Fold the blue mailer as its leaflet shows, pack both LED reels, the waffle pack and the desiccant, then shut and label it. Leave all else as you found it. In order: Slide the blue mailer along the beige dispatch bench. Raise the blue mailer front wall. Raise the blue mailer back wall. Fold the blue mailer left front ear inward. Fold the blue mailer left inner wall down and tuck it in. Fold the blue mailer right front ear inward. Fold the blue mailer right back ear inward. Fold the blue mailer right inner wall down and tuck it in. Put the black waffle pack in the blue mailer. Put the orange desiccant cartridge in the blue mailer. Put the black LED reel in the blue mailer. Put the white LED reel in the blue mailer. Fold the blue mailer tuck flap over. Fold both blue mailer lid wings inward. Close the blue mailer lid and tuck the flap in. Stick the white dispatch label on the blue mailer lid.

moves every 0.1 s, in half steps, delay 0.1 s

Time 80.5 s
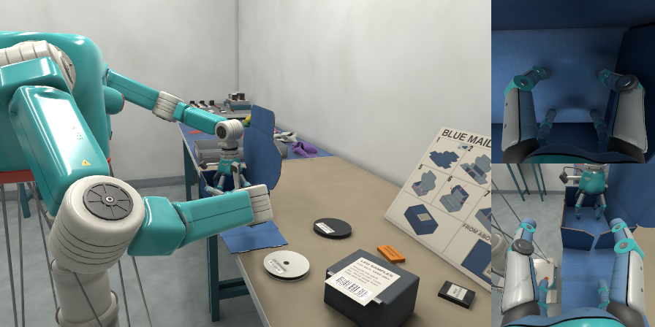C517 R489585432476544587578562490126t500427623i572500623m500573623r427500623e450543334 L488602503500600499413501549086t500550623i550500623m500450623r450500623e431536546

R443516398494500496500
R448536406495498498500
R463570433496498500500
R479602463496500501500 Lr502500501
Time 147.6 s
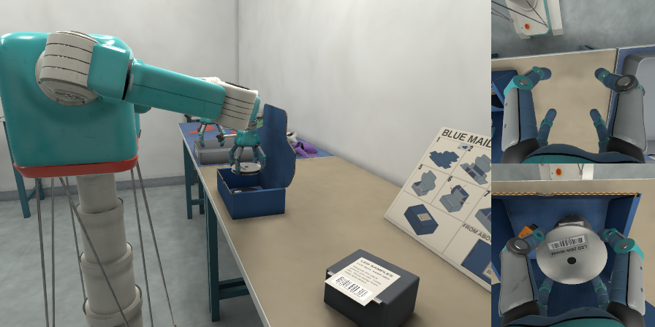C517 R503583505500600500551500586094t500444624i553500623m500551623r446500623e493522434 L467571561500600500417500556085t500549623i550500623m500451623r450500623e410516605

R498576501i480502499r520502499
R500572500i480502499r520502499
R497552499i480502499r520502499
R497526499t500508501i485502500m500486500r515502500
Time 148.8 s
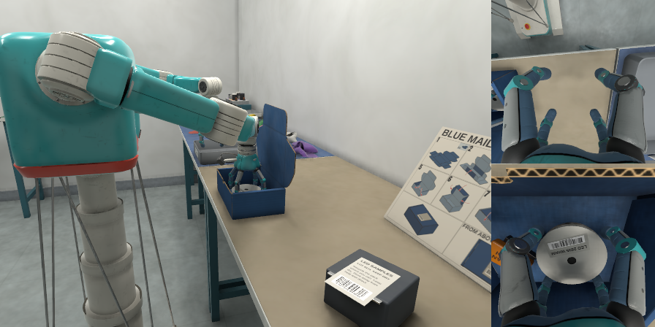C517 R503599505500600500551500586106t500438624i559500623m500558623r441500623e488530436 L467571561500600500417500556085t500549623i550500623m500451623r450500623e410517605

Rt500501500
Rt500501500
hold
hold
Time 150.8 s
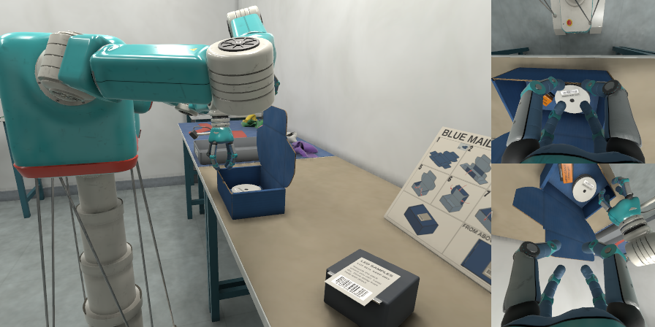C517 R512519470518577562470445578044t500469623i526500623m500527623r473500623e500503372 L482578503504599487414510549038t500526623i526500623m500474623r475500623e445534573

R546500519528446483500t500503500i498500500m500498500r502500500
R550518534528444483500t500503499i496500499m500496499r504500499
R548528541528444485500t500508498i492500497m500492497r508500497
R546528540526446484500t500501500i499500500m500499500r501500500
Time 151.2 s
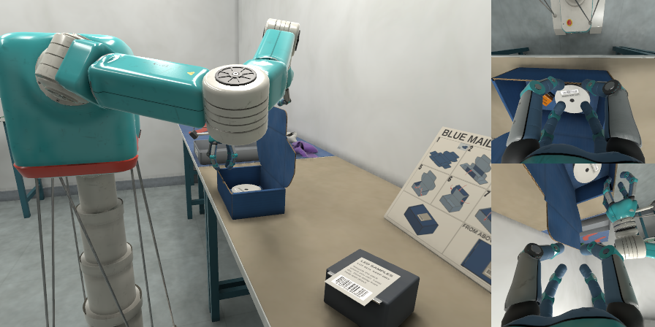C517 R523520476494559581434437541032t500476622i521500622m500522622r478500622e498516372 L482578503504599487414510549039t500526623i526500623m500474623r474500623e445534573

R538522532520454486500t500500501i503500501m500503501r497500501
R527514524515466490500i506500502
R511506513508482493500
R503500503
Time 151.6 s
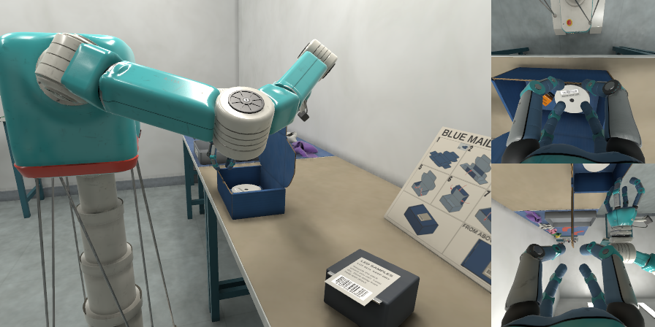C517 R529524482477550584422439515035t500476623i524500623m500524623r476500623e500522384 L482578503504599487414510549039t500526623i526500623m500474623r474500623e445534573

hold
hold
R491516514t500505500i496500500m500496500r504500500 L496526501t500496500i496500500m500504500r504500500
R485534527502500499500i495500500 L493554505498498501500t500495500m500505500
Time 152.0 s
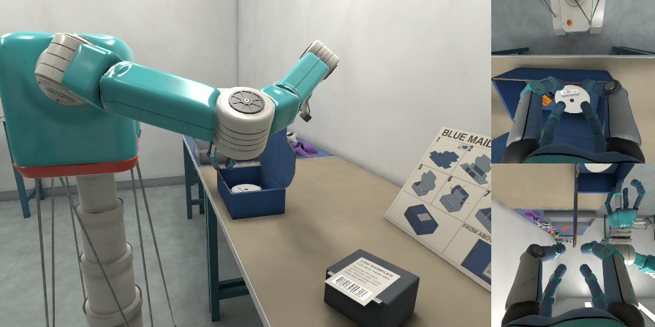C517 R529524482478550583422439515035t500476623i524500623m500524623r476500623e500522384 L482578503504599487414510549039t500526623i526500623m500474623r474500623e445534573

R484544532t500506500i495500500m500495500r505500500 L493566503t500495500i495500500m500505500r505500500
R489540526t500502500i498500500m500498500r502500500 L496560501t500495500i495500500m500505500r505500500
R493526516t500507497i491500496m500491497r509500497 L497536499t500496500i495500500m500505500r505500500
Rt500501500i498500500m500498500r502500500 Lt500495498i492500497m500508497r507500497
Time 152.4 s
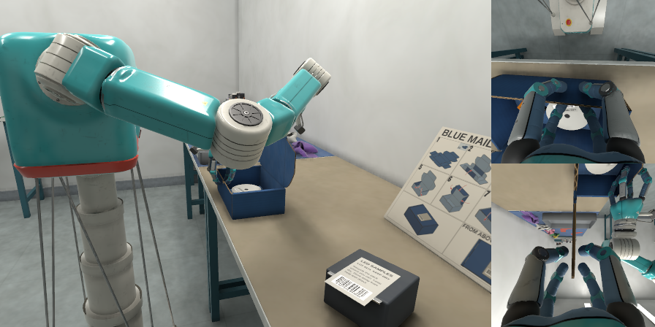C517 R527534488477550584422439515023t500482623i519500623m500519623r481500623e499528387 L481592504503599486413509548026t500519623i520500623m500480623r480500623e441541572

Rt500505498i492500497m500493497r507500497 L500498500t500499500i498500500m500502500r502500500
Rt500500501i500500501m500500501r500500501 Lt500494497i491500496m500509496r509500496
Rt500503501i498500501m500498501r502500501 Lt500488495i484500492m500516492r516500492
Rt500502501i499500502m500499502r501500502 Lt500481490i475500484m500525484r525500484
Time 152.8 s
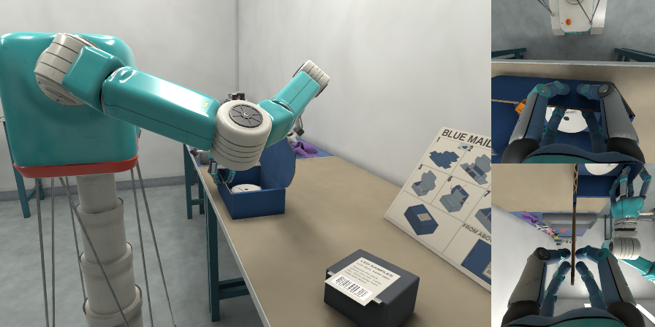C517 R527534488477550584422439515017t500485623i515500622m500515622r485500622e499528387 L481592504503599486413510548011t500513621i512500620m500489620r489500620e441541572

Rt500504500i497500501m500497501r503500501 Lt500489494i484500490m500515491r515500491
Rt500505500i496500500m500496500r504500500 Lt500495497i488500493m500511494r511500494
Rt500505500i495500500m500495500r505500500
Rt500505500i495500500m500495500r505500500
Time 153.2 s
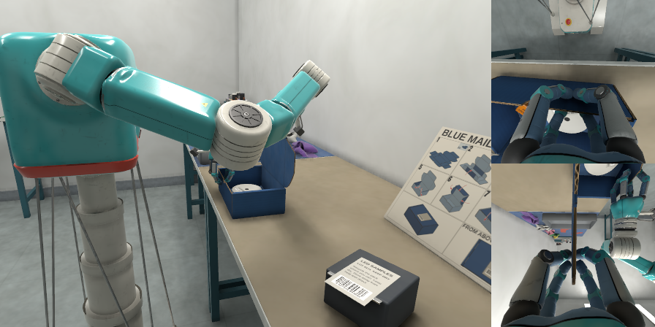C517 R527534489477550584422439515010t500489623i512500623m500513623r487500623e499528387 L481592504503599486413510548003t500509619i509500619m500492619r492500618e441541572

Rt500502500i495500500m500495500r505500500 Li487500492m500511493r511500493
Rt500500499i500500499m500494500r506500500 Lt500494496m500512492r512500492
Rt500506497i491500495m500492496r508500496 Lt500493496i486500491
Rt500515491i480500487m500481487r519500487
Rt500522486i470500478m500472477r528500477
Rt500521485i470500477m500471476r529500476
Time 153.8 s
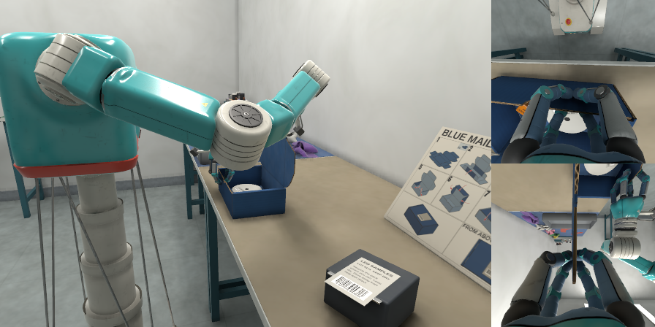C517 R527534489477550584422439515001t500493622i508500622m500507623r493500623e499528387 L482592504503599486413510548003t500509619i509500619m500492619r492500618e441541572

Rm500472477r528500477 Lr513500492
Ri472500478
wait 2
R492496497503500486500e498498484
R487498494508500471500 Li486499491r513499492
R484500493512500459500 Li486499491r513499492
R482500492513500450500 Li486499491r513499492
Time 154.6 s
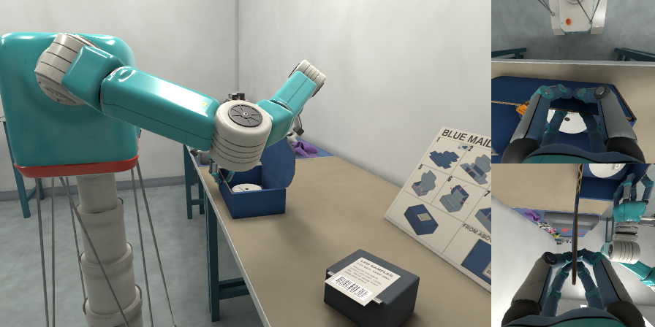C517 R525534488484549586414450513001t500493622i508500622m500507622r492500623e497530382 L482592504503599486413510548003t500509619i509500619m500492619r492500618e441541572

R480502493513500446500 Lt500494496i486499491m500513491r513499492
R480504493515500445500 Lt500493495i484499489m500514490r514499490
R479506491515500445500 Lt500491494i482499487m500517488r516499488
R479510491514498443500i471499478m500474478r529499476 Lt500490493i481499486m500518487r518499487
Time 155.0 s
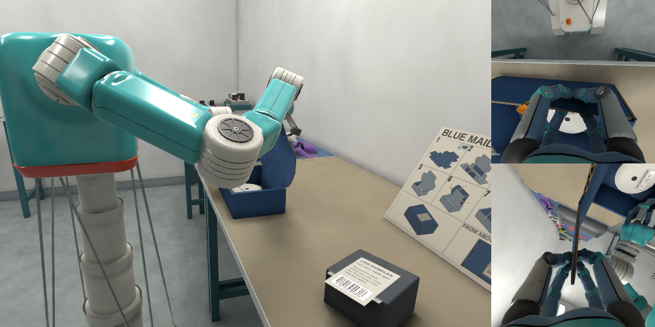C517 R522535487502543590402484510000t500493622i508500623m500507622r492500623e492535374 L482592504503599486413510548003t500509619i509500619m500492619r492500618e441541572

R480510493516498442500 Li480499485m500518486r518499487
R480512493517500444500 Li480499485r518499487
R480512493517500444500 Li480499485r518499487
R483514494516500442500 Li480499485r518499487
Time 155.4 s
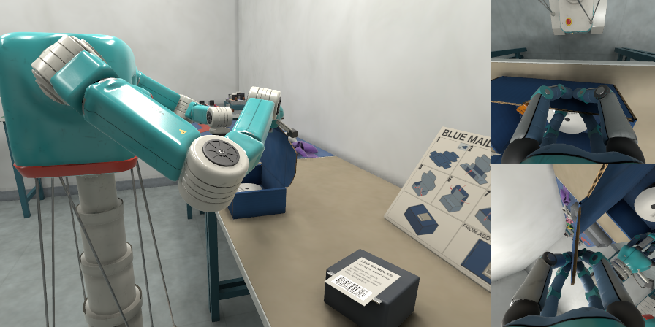C517 R518538486515531594402518509000t500493622i508500623m500507622r492500623e487541370 L482592504504599486413510549003t500509619i509500619m500492619r492500618e441541572

R487516494516500442500 Li480499485r518499487
R490520495514500443500
R490520497514500443500i471499478m500474479r529499475
R490522497516500442500i471499478r529499475
